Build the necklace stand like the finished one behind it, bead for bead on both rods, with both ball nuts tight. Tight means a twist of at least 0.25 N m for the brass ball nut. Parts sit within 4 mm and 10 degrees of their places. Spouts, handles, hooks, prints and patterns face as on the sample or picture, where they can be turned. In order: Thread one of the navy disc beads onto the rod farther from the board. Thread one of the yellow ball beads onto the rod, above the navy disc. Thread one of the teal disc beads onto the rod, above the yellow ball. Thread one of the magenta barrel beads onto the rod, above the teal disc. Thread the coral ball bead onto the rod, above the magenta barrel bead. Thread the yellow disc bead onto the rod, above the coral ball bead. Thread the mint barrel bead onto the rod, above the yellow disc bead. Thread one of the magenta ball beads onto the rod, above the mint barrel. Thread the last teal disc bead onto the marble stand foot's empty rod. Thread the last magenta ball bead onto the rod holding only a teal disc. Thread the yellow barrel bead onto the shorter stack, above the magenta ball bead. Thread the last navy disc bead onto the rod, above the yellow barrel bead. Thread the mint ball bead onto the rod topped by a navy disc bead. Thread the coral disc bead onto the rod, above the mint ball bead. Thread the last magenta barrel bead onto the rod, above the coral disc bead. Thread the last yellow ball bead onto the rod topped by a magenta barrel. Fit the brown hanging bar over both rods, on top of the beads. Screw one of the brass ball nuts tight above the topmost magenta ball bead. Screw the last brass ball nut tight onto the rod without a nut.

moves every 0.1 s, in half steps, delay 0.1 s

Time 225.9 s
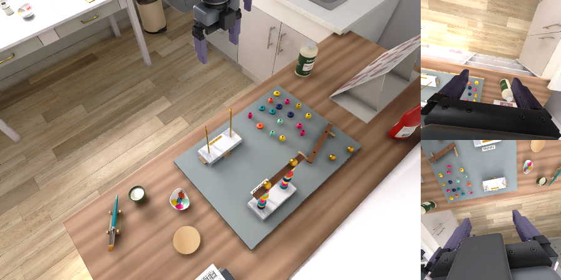C557 R497618395500600500423500437094e467559464 L534648494500600500577500563094e564552564

hold
B500497500
B501489500
B502477500
B503466500
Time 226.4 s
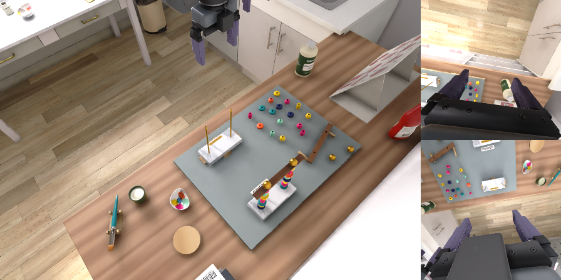C557 R495618393500600500423500437094e466559463 L532648492500600500577500564094e562552563

B503456500
B504448500
B505442500
B505438500
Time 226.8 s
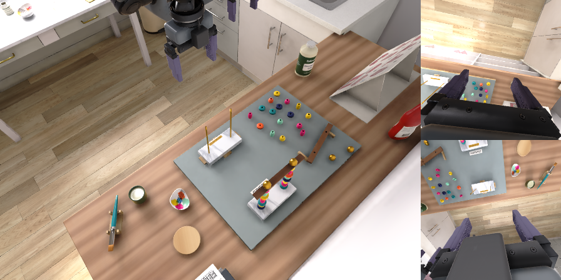C557 R480618378500600500423500437094e453559450 L517648478500600500577500563094e549552550

B505436500
B505435501
B505438501
B505442500
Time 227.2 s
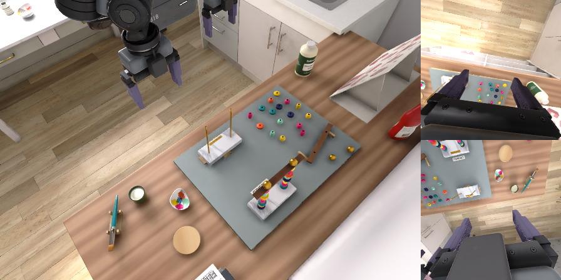C557 R460618358500600500423500437094e432559430 L497648458500600500577500564094e529552531

B504448500
B503455500
B503464500
B502474500
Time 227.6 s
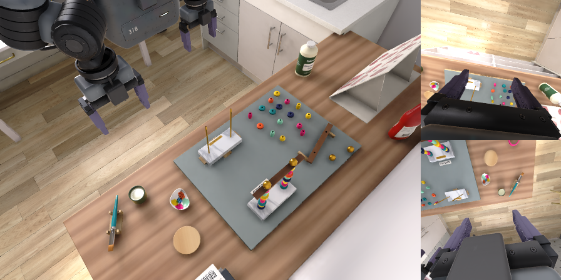C557 R443618343500600500423500437094e415559414 L481648443500600500577500564094e512552514

B501486500
hold
hold
hold
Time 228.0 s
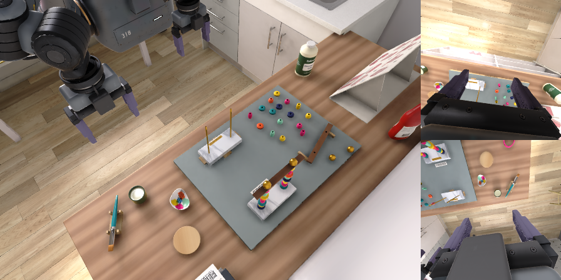C557 R440618339500600500423500437094e410559409 L477648439500600500577500564094e506552509

hold
hold
L503500499500496500500
L507502499502492501500e518510493
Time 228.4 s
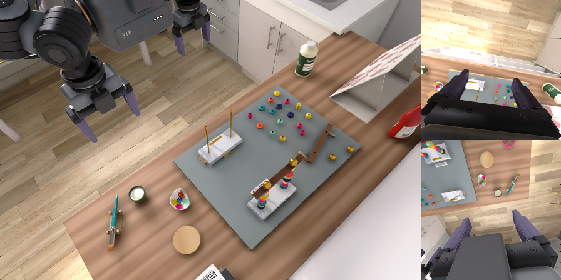C557 R440618339500600500423500437094e410559409 L477648439500600500577500564094e506552509

L519504495503478503500e538522488
L534508493503460508500e540524493
L552512490504438511500
L565514485508422512500
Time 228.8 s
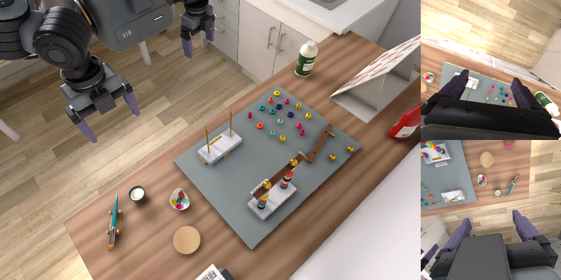C557 R440618339500600500423500437094e410559409 L483650438496600502560501580094e513556508

L573516481506412516500
L576518480504408517500
L579518479502406516500
L582518476497406516500
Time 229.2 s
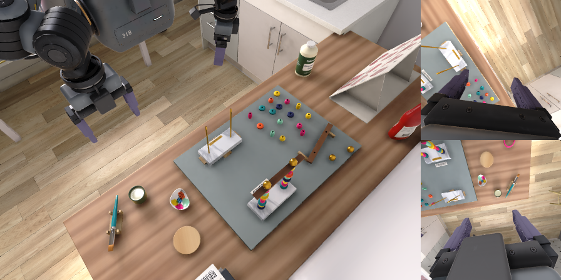C557 R440618339500600500423500437094e410559409 L499653434483599498496501600094e526565509

L581516474494406515500e552548542
L583516475492406514500e544548545
L584516473488406512500e548562545
L586516472487406510500e545564541
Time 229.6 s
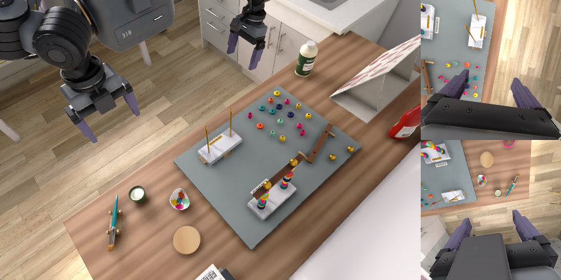C557 R440618339500600500423500437094e410559409 L518657428479596479431501572094e537576518

L590516473484406506500e533550536
L589516475483406504500e520534528
L587516479484410502500e513524516
L583514479485416500500e506514501
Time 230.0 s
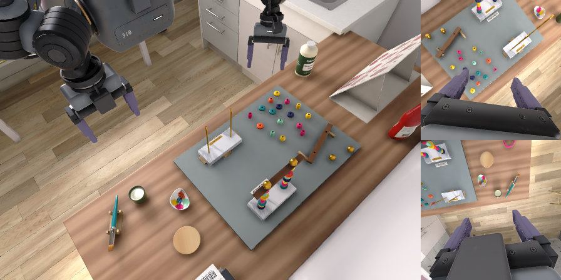C557 R440618339500600500423500437094e410559409 L537661422497591459400501508094e545588525

L568510484486432498500
L549506488490450498500
L528504495494470498500
L512500497497486497500
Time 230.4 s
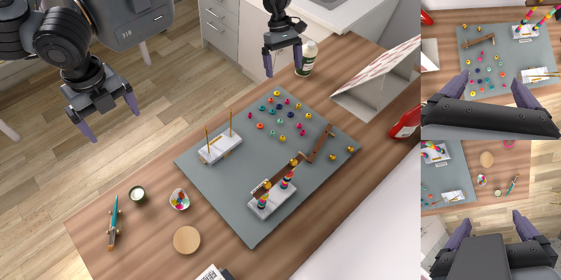C557 R440618339500600500423500437094e410559409 L551663419518587454407499462094e546590524

hold
L500500500500500500500
hold
hold
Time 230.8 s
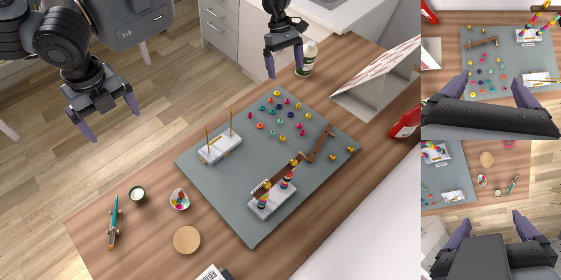C557 R440618339500600500423500437094e410559409 L552663419520587454409500459094e546590524

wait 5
L501504498500500500460
L503510497500500500460
L510524498500498500460
L519540495500496500500
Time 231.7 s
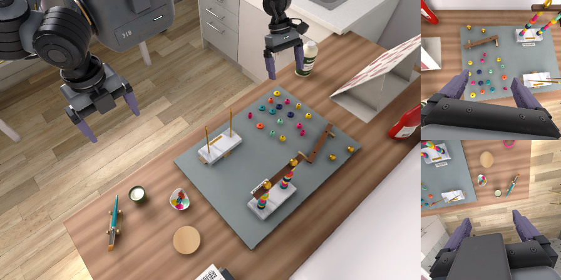C557 R440618339500600500423500437094e410559409 L552664419521587454409500459087e547591523

L527562492500496500460e517540486
L534580491500496500500
L538592492500494500500
L538594492500494500500e518560477
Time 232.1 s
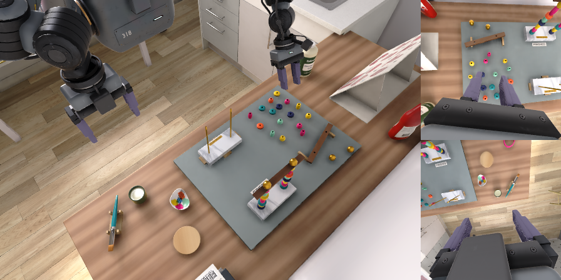C557 R440618339500600500423500437094e410559409 L559679417522587455410500456040e550598520

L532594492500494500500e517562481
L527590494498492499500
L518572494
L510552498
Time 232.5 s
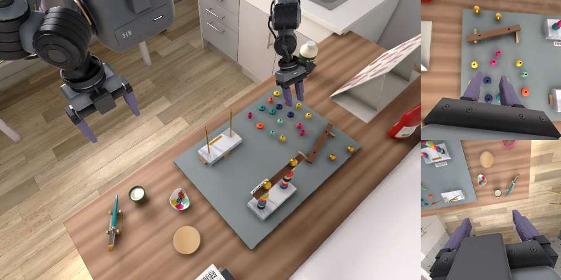C557 R440618339500600500423500437094e410559409 L565700416524587457413500451040e553610515

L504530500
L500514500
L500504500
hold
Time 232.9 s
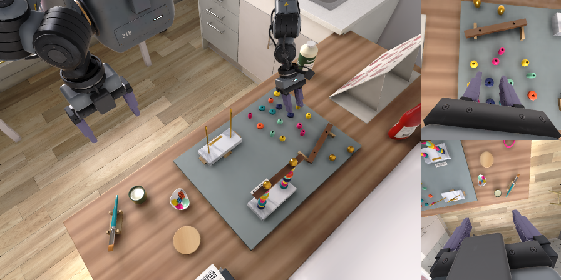C557 R440618339500600500423500437094e410559409 L566706415524587456413500451040e554614514

hold
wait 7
L499500497500496500500
L500502496500490500500
L498504495500484500500
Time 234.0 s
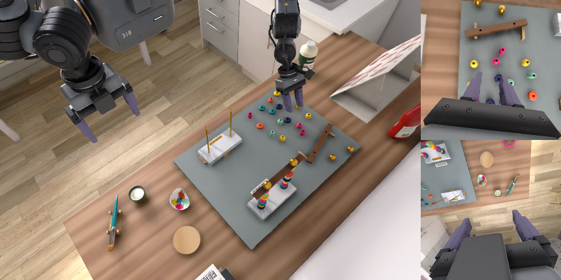C557 R440618339500600500423500437094e410559409 L566706415525587456413500450040e554614514

L496504494500476500500
L495504491500470500500
L496506489501466498500
L496506489503464499500e487496444
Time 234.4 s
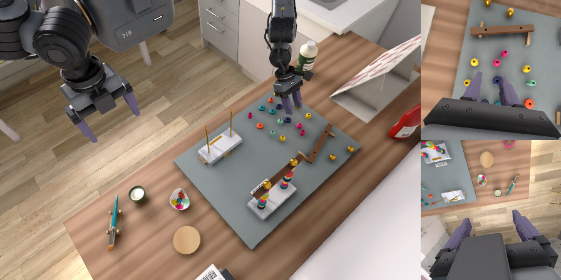C557 R440618339500600500423500437094e410559409 L566706414532587461423500436040e553615508

L495506491502464501500e485496444
L497506492500464500500
L495506491500464500500
L493506491500466500500
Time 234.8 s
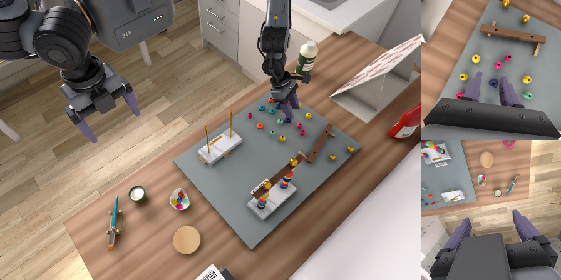C557 R440618339500600500423500437094e410559409 L565708412541587472444500417040e550615496

L494504493500472500500
L497502497501480498500
L499502497501488498500
hold
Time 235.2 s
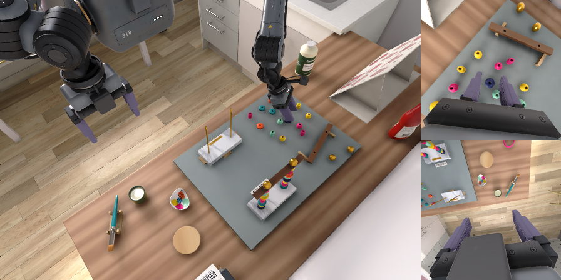C557 R440618339500600500423500437094e410559409 L564709410547587481462500407040e547616488

hold
hold
hold
L500502500
L500506500
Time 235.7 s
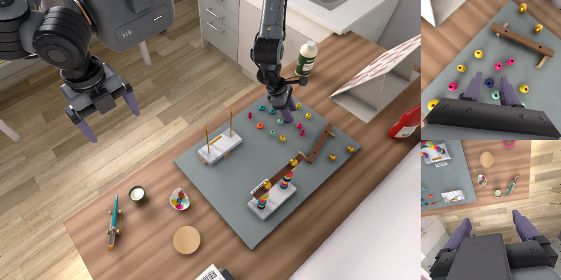C557 R440618339500600500423500437094e410559409 L563709410547586482464500407040e546617486

L499516502
L499526502
L500530500
L500528500499500502482
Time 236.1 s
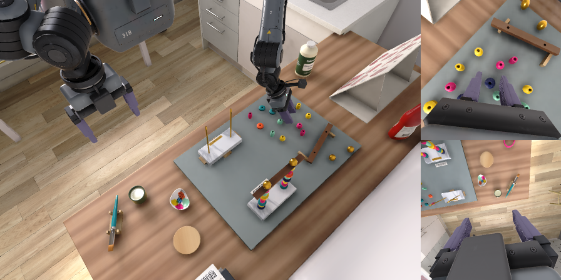C557 R440618339500600500423500437094e410559409 L563713410547586482464501407040e546619486

L500520500
L500510500500500500500
hold
hold
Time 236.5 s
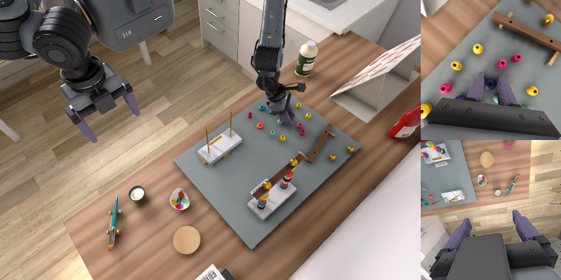C557 R440618339500600500423500437094e410559409 L563717410547587482464500407025e546621486

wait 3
L500496500
L500490500
L500470500
L496450498
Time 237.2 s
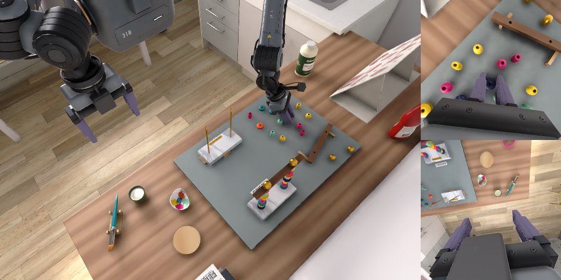C557 R440618339500600500423500437094e410559409 L563716410547587482464500407024e546621486

L481434489500508500500e496456505
L459426480500518500500
L439426474500526500500
L428432469500530500500
